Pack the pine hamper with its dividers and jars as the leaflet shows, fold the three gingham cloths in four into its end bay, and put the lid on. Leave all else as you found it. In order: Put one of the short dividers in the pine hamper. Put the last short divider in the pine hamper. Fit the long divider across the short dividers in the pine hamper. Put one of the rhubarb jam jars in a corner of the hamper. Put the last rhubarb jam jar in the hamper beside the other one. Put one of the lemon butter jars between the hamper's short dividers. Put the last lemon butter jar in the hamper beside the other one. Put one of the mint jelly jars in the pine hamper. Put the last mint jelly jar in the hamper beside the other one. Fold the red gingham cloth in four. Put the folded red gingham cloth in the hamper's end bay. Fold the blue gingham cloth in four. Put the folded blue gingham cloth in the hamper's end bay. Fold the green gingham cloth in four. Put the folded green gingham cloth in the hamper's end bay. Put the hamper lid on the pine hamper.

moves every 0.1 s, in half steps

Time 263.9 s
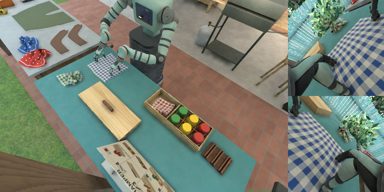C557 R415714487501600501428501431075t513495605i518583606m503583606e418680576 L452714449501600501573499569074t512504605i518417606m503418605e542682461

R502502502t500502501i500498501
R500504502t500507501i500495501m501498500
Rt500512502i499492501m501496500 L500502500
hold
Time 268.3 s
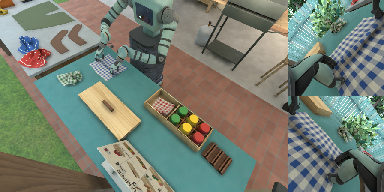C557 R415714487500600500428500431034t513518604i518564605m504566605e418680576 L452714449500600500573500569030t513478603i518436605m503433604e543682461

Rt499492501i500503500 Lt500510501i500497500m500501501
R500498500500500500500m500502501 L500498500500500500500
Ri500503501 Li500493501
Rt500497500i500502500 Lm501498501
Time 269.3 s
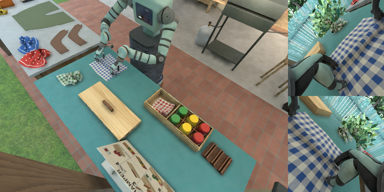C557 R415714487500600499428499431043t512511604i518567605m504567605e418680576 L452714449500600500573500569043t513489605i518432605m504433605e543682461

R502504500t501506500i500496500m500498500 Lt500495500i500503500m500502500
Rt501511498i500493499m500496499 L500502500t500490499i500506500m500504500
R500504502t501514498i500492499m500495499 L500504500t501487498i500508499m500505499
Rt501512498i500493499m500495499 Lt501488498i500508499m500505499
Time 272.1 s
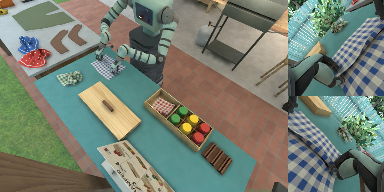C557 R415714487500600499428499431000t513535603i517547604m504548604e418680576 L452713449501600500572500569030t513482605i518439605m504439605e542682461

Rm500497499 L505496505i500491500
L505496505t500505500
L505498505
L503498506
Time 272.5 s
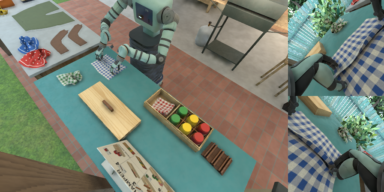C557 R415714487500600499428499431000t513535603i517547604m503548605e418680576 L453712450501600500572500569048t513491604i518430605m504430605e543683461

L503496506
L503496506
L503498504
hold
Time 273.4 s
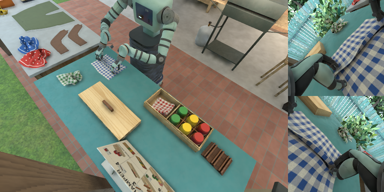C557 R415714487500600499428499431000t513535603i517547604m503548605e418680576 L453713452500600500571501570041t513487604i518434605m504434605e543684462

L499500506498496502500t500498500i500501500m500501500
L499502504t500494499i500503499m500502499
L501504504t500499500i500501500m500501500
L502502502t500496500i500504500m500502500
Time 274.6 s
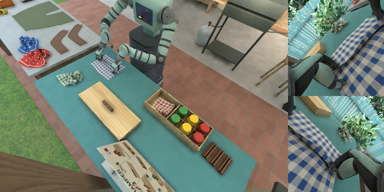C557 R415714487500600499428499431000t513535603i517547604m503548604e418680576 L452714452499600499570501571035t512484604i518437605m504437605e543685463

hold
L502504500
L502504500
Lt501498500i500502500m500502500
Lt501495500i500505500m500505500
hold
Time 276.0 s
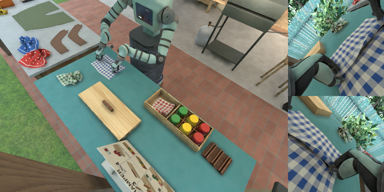C557 R415714487500600499428499431000t513535603i517547604m503548604e418680576 L452714452499600499570501571013t512476604i518451605m504450605e543684463

Lt500495500i500506500m500505500
Lt500493500i500506500m500506500
Lt500498499i500506499m500506499
Li500502499m500507499
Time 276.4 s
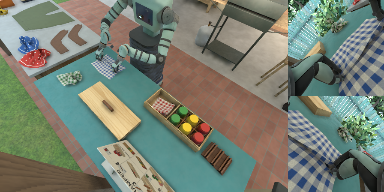C557 R415714487500600499428499431000t513535603i517547604m503548604e418680576 L452714452499600499570502571006t512475605i518456606m504455606e543684463

Lt500499499m500506499
Lm500506500
Lt501493499i500503499m500500499
Lt501489497i499506498m500500498
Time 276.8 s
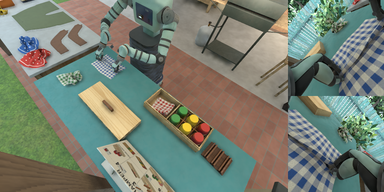C557 R415714487500600499428499431000t513535603i517547604m503548604e418680576 L452714452499600499570502571003t513475605i518457605m504460605e543684463

Lt501485496i499509497m500502498
hold
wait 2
Lt501487496
Li499508497
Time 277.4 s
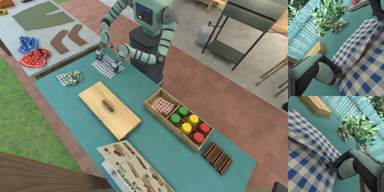C557 R415714487500600499428499431000t513535603i517547604m503548604e418680576 L452714452498600499570502571000t513472604i518459605m503459605e543685463

hold
Lm500504498
Lt501486496
hold
Li499508497
R500496502 L502502500m501504498
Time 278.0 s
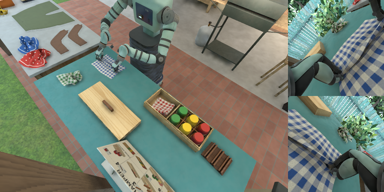C557 R415714487500600499428499431000t513535603i517547604m503548604e418680576 L452714452498600499570502571000t513472605i517460605m503460605e543684463

R500490502 L502498500500500498500
R500482500500498500500 L502488498
R500472498 L502476498502500498500
R500466498500498500500 L499468496502498498500
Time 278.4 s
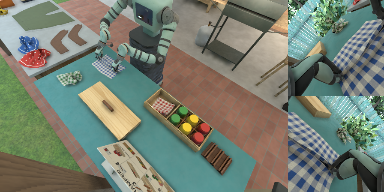C557 R414710486500600499428500430000t513535603i517547605m503548604e417680576 L452711452500600500570500572000t513472605i517459605m504460605e542684463

R498466498 L497466494
R493464495502496500500 L493464491
R488460489 L490462485
R486460486500498500500 L488460484500498500500
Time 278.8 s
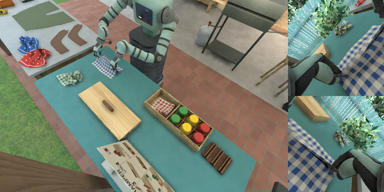C557 R412703484500600500430500429000t513535603i517547605m503548604e415677573 L450703449500600500569500572000t513472605i517459605m504460605e538682461

R484458484 L485458482
R484458484500498500500 L483458482
R484458484500496500500 L485460482
R484458486 L486460484500498500500
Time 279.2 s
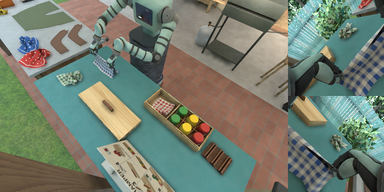C557 R408694480500600500431500427000t513535603i517547605m503548604e413672569 L446695445500600501569499573000t513472605i517459605m504460605e533677459

R486462486 L486462484
R490470489500498500500 L490470487
R493478495 L495480493
R498488498
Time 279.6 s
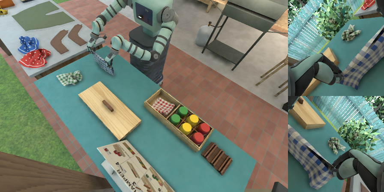C557 R406689478500600500432501427000t513535603i517547605m503548604e412669566 L444690442500600501568499573000t513472605i517459605m504460605e529674458

L502494500
hold
hold
hold
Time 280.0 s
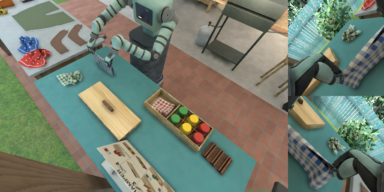C557 R406689478500600500432500427000t513535603i517547605m503548604e412668566 L444689442500600501568499573000t513472605i517459605m504460605e529674458

hold
hold
hold
hold
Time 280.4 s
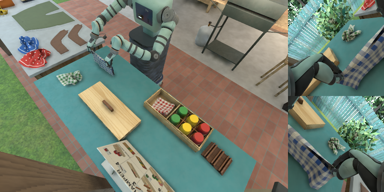C557 R406689478500600500432500427000t513535603i517547605m503548604e412668566 L444690442500600500568499573000t513472605i517459605m504460605e529674458

hold
hold
hold
hold
R505500505498500502500 L505500505498500500500
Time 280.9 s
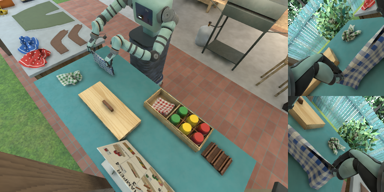C557 R406689478500600500432500427000t513535603i517547605m503548604e412668566 L444690442500600500568500573000t513472605i517459605m504460605e529674458

R508504511 L509504509
R512510516498500502500 L514508514496500503500
R517514520496500503500 L521514519497500505500e522514501
R521516523495500505500e502514526 L523518523497500505500
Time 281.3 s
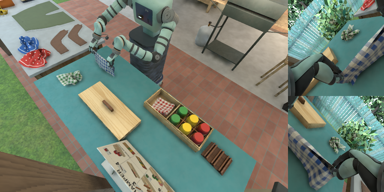C557 R409692482498600498432497427000t513535603i517547605m503548604e413671569 L447693445498600498568503573000t513472605i517459605m504460605e533676459

R524520525495500505500 L523518523495500505500
R521522523497500505500 L523518523495500505500
R521522523495500505500 L521520523495500505500
R521522523495500505500 L521522521495500505500
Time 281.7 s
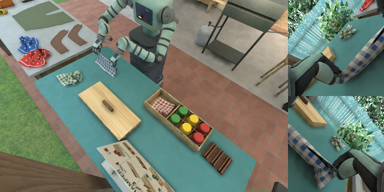C557 R413697486494600493432491427000t513535603i517547605m503548604e414675576 L451697450494600493568509573000t513472605i517459605m504460605e539681461

R521522523495500505500 L521524521495500505500
R519524522495500505500 L521522519495500505500
R519524520495500507500 L519522520495500505500
R517522518495500507500 L517524518493500505500
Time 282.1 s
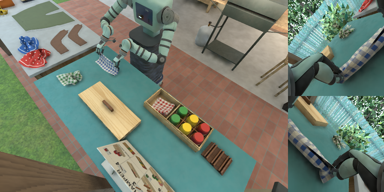C557 R417703491490599489433485427000t513535603i517547605m503548604e416680582 L455703454490599489567515573000t513472605i517459605m504460605e545685463

R517524518495500505500 L516524516493500505500
R515524518493500505500 L516522516495500507500
R514522516493500507500 L516522514495500507500
R514520514495500507500 L514520514493500505500e520504501
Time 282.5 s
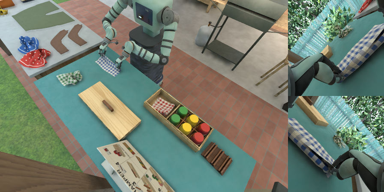C557 R420708494485598484434479428000t513535603i517547605m503548604e418683587 L458709457486598484566521572000t513472605i517459605m504460605e551688466

R512518513495500505500 L512516511495500505500
R507512509495500505500 L509512507497500505500
R505506507 L507506507
R505502505 L505502503498500500500
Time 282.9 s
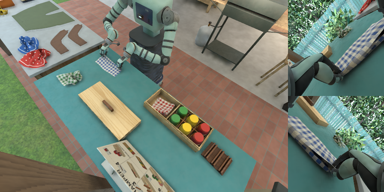C557 R422711495483597482434475429000t513535603i517547605m503548604e420684590 L460711459483597482566525571000t513472605i517459605m504460605e554689466

hold
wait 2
Rt500504498i500496498m500499499 L502496502t501488496i500506497m500501499
R502496502t500494501i500505501m500507501 Lt500499499i501494501m500490501
R505494503t499483502i500515501m500515501 L505494503t500511500i501482501m500482501
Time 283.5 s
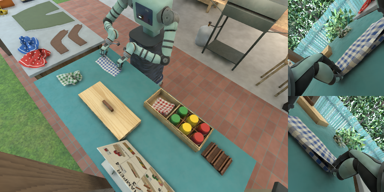C557 R422711495483597482434475429002t513534603i517548604m503549604e420685590 L460711459483597481566525571001t513471604i518458605m504458605e554689466

R505494505t499479502i500517501m500516501 L507494505t500516500i500480500m500480500
R505494505 L505494505i500481499
R505494505 L505494505m500490500
R507494505m500502500 L505494507i500495500
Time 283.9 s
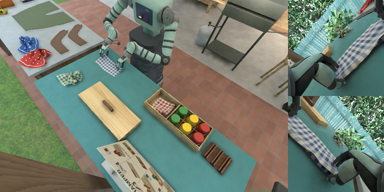C557 R423711496483597482434475429038t512514605i517564605m503565605e420685591 L461711460483597481566525571037t513486604i518436605m503438605e555689467

R507494505 L505494507
R505492505500500498500e494494499 L505492505502500500500
R505488505502500498500t500499500i500502500m500501500 L505488503t500502500i500499500m500498500
R503476504505500495500t500496500i500505500m500505500 L505478503504500497500t500504500i500496500m500495500
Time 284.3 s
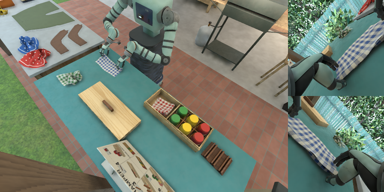C557 R424709497484597482434476429040t512513605i517565605m503565605e420684591 L461709461484597482566524571041t513487604i518434605m503434605e555690467

R502466502507500493500 L502466502507500493500
R502460500509500493500m500503500 L502460500509500491500
R502460500509498491500 L500460502509500491500m500499500e473496498
R500468502507500493500 L500466502507500493500
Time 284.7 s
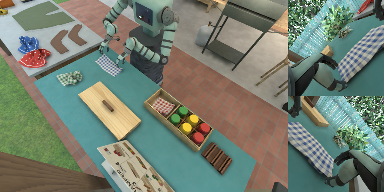C557 R424703497489599488433483427048t512510605i517570605m503570605e419684587 L462703461488599488567517573048t513491604i518431605m503430605e550689468

R500476502505500495500 L502476502505500495500
R502486502 L502486502
hold
hold
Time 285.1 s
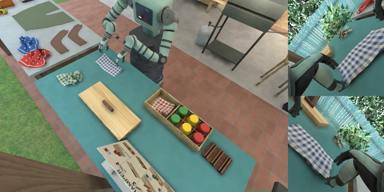C557 R424699498492599491433488427048t512509605i517570605m503570605e419683586 L462699461491599491567513573048t513491604i518431605m503430605e548689468

hold
R495500495502500500500t501505500i500495500m500495500 L497500494502500498500t500494500i500505500m500505500
R490504487504500497500 L492504487
R481510476503502495500t500505500i500495500m500495500 L485510478503500495500i500505500m500505500
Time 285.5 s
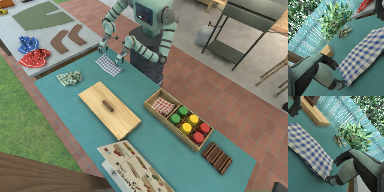C557 R422700496493600493433490427040t513513605i517566605m503566605e419683584 L460700459493599492567511573040t513486604i518435605m503434605e547689467

R474516469505502495500t500501500i500499500m500499500 L478516471505500495500t500499500i500501500m500502500
R471518464507500495500t500505499i500497499m500498499e486482470 L475518465507500495500t500496500i500503500m500502500
R471518462505500495500t500502500i500497500m500497500 L475518463507500495500t500499500m500502500
R471518464505500495500t500502500m500499500 L475518465505500495500t500498500
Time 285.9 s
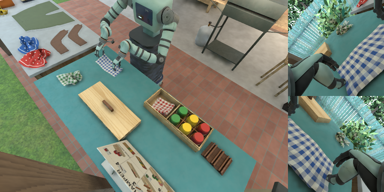C557 R415705487497600498432497427034t513516604i517562605m503563605e417680578 L455705451498600498568503574034t513484604i518438605m504437605e543686464

R474520469503500495500t500506499i500495500m500497500 L478520469503500495500t500494499i500505499m500503499
R479520477502500498500t500501500i501500500m500499500 L482520474503500495500t500499500i500502500m500501500
R486518484502500498500t500499500i500501500 L487518482i500499500
R493514493i500502500 L494516489
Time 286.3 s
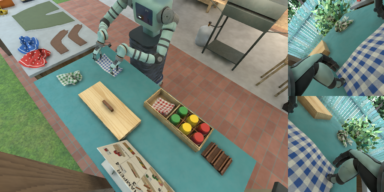C557 R411710482500600501432501427031t513518604i518561605m503561605e417678573 L451710446501600500568500574031t513482604i518439605m504438605e540683462

R498512498 L497514494
R500510500 L500512500
R502508500 L502510502500500500500
R502506502 L502506502e501494494
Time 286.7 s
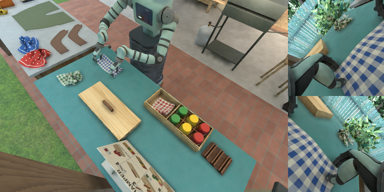C557 R411713482500600500432500427032t513517604i518562605m503561605e417679573 L451713445501600500568500574032t513483604i518438605m504438605e540683463

R502504502 Le499494494
hold
L500498502
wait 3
R500498502 L502500502
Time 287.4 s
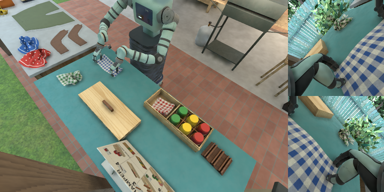C557 R411714482500600500432500427032t513517604i518562605m503561605e418679573 L451714445501600500568500574032t513483604i518438605m504438605e540683462

R500502502 L502502502
R502504502 L502504502
R502504502 L502506502t500501500
R500504500
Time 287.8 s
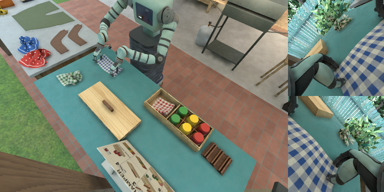C557 R411714482500600500432500427032t513517604i518562605m503561605e418679573 L451714445500600500568500574032t513482604i518438605m504438605e541683462

R500504500t500502500i500497500m500498500 Lt500498500i500503500m500503500
R502504502t500504500m500499500 L502506502t500497500i500502500m500501500
R503504504t501509499i500495499m500497499 L505506503t500493499i500505499m500502499
R503504506t501513498i500493499m500496499 L505506505t501488498i500507499m500504499
